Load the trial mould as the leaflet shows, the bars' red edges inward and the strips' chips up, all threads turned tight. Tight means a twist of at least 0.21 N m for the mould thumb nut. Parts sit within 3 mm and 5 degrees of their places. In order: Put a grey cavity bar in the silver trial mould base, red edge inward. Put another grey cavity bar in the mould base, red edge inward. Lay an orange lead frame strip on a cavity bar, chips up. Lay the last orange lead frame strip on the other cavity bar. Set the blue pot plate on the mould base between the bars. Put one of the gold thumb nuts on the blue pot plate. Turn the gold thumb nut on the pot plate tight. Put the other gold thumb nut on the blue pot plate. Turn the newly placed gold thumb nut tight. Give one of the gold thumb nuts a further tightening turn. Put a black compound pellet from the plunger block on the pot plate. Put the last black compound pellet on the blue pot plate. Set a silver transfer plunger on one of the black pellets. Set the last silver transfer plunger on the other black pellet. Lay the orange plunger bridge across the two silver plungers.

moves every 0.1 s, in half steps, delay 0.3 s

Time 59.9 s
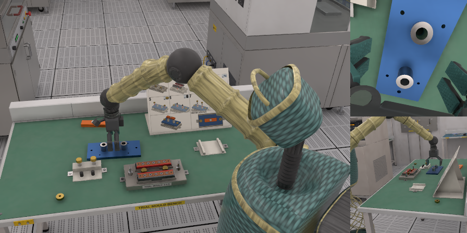C534 R435768590501600500486501599112e507639527

hold
hold
R500514500
R500528500
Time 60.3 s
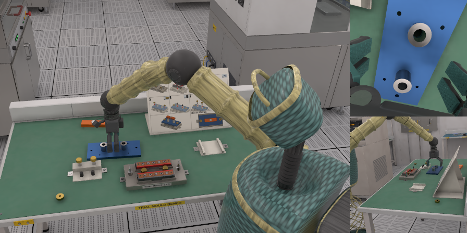C534 R434770591500600500486500599112e507640527

R501536502
R501532504502500499500
R501526502
R499520498
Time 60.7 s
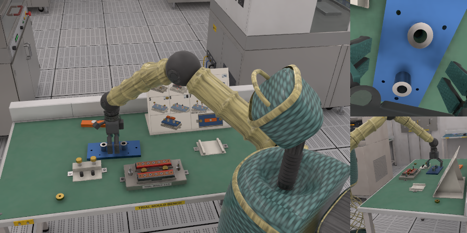C534 R434773591500600500486500599112e506642528

R499516498
R502514499
hold
hold
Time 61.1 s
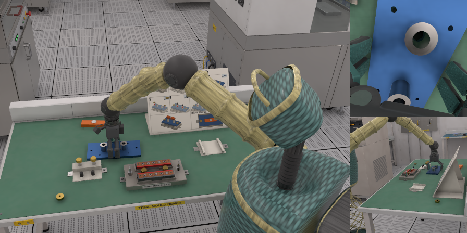C534 R434779591501600500486500599112e505646529

hold
hold
hold
R499500498
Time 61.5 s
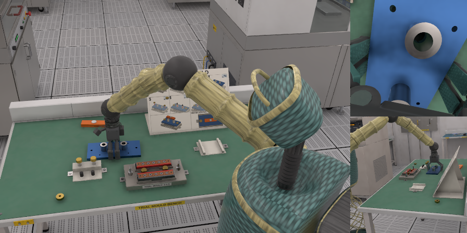C534 R434780591501600500486500599112e504647530

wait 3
R500500500500500500460
R500500500500500500460
R502500499500500500460
R502500499500500500490
R502492499500500500490
R500482500500500500490
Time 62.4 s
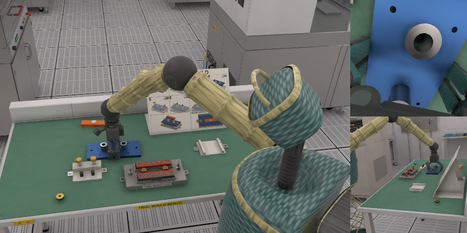C534 R434780591500600501486500599110e504647529

R501460497
R502432496500498500500
R514404488
R529394478500498500500e531422464
R545402463500498500500
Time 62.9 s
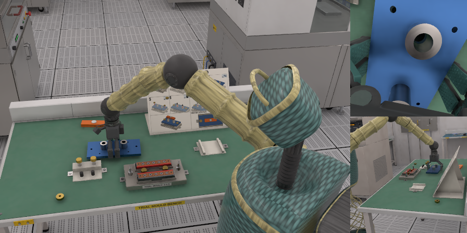C534 R435777591501600500486500599110e505645529

R561422447500498500500
R571442438500498500500
R581460434499498498500
R586474430499498498500
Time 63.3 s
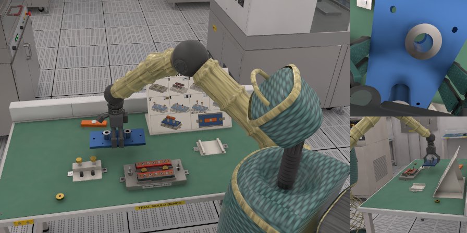C534 R442758585500600501485499599110e512630522

R583484427499496498500e542442455
R583488427e539448457
R585492429499498498500e541452460
R584500431e538458467
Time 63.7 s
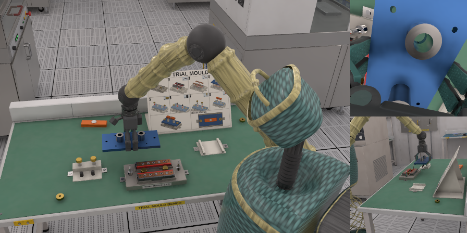C534 R459752571500600501483499598110e522613512

R579510435500498500500e531470474
R559520448
R535526469
R515520487
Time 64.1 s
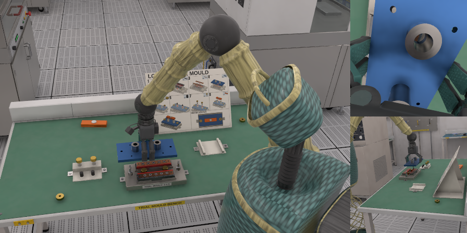C534 R476753556500600501481499598110e530603504

R505508497499500498500
hold
hold
hold
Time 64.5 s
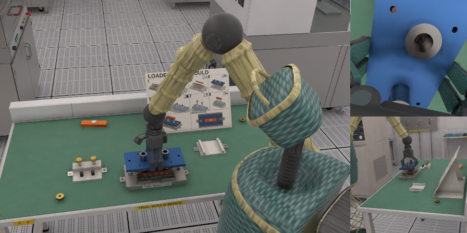C534 R482759550500600500480500598110e532601503

R500498500
R502502499
hold
hold
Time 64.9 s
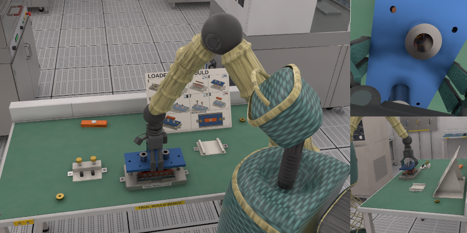C534 R483759550500600500480500598110e532602503

R500492500
R500492500
hold
R500498500
R501502502
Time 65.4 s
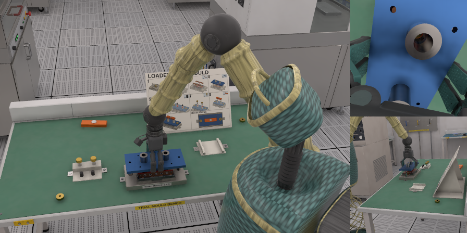C534 R483760550501600500480500598110e531602504

R501502502
R500500500
R501504497
R501512497
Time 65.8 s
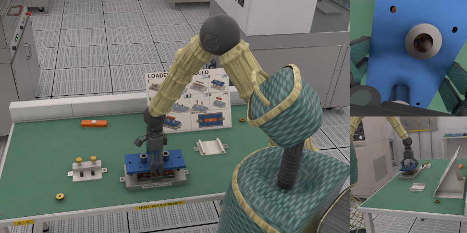C534 R483761550501600500480500598110e530603505

R502518499
R500520500
R500516500
R502514499
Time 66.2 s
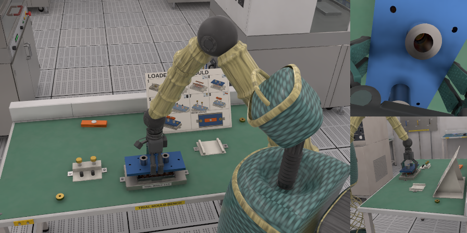C534 R483764550501600500480500598110e529604506

R502506499
hold
hold
R499504498499500498510
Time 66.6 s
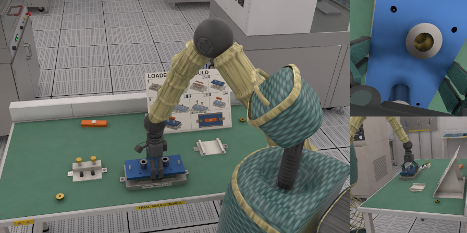C534 R483769550499600501480499598110e527607509

hold
R500502500
R500490500
R502474499
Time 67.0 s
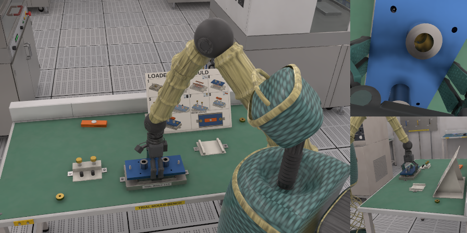C534 R483769550500600501480499598111e527607509

R501458497
R501450497
R500450500e520474469
R500458500e518480473
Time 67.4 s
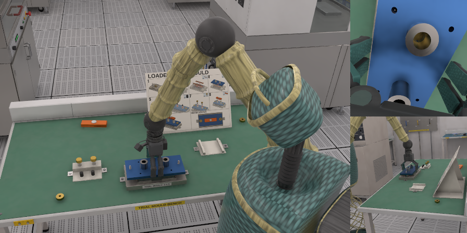C534 R483766550500600500480500598112e528606508

R500476500
R500492500
hold
hold
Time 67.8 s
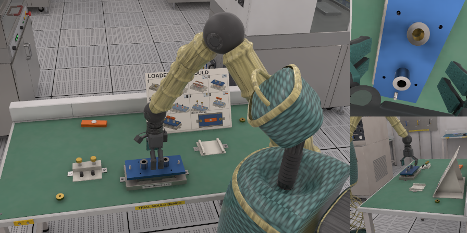C534 R483756550500600500480500598112e533601503

R505484504500504500460
R512470511500506500460
R535466530500510500460
R558474550500516500460
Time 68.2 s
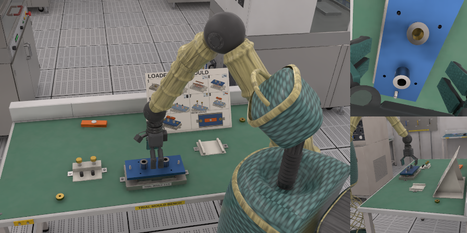C534 R483756550500600500480500598112e533600502

R572486565500522500471
R579498570500524500500
R579504570500526500500e522498536
R581504571502528499500e518500534
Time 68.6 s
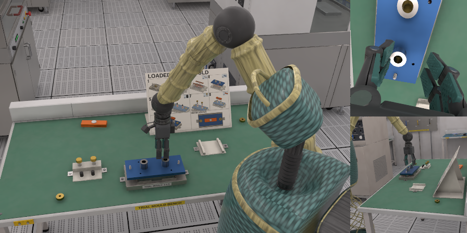C534 R492749558500600500490500600050e539597503

R579504570502528499500e522500536
R580504572502530499500
R582504572501532497500
R581502571501532497500
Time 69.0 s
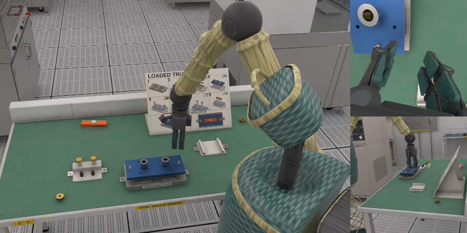C534 R509750573500600500510500599046e546595512

R579502570502534499500
R579504570502534499500e518510538
R580504572500534500500e517512539
R580504572500534500500
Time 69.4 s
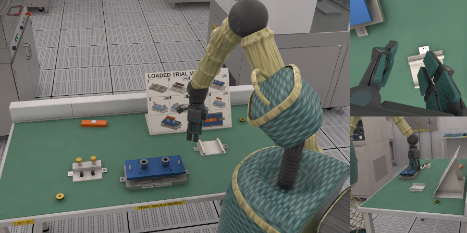C534 R527751588500600500533500594046e552596521

R580504572502534499500
R579504570502534499500
R579504570502534499500
R580504572502534499500
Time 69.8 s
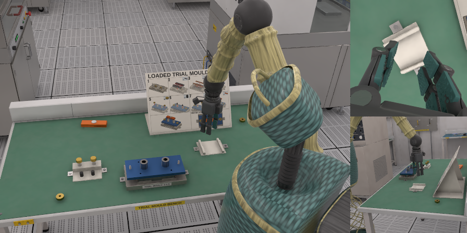C534 R544752603500600500556501583046e558598531

R581504571502534499500e515522543
R580504569500532500500e513526544
R577502571500532500500e519526545
R577504571502530499500
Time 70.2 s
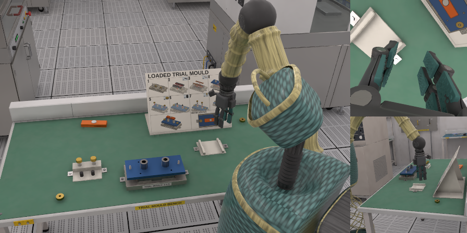C534 R562753619500600500575500566046e563602541

R578506573502530499500
R575510575502528499500
R566514581502526499500
R555522581502524499500
